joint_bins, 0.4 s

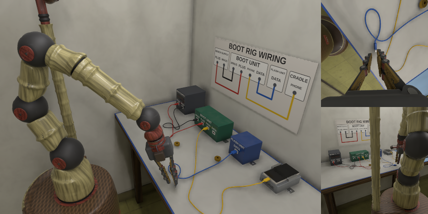R joints 9 -27 39 117 5 35 78, 441 -50 879, 28 0 -96, 96 -1 28, 17. Torso joints 32. Base. Camera 413 -717 1529, -1 89 -45, 100 0 -2

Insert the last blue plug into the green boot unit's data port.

120 174 116 89 115 187 147 32 128 128 128 128
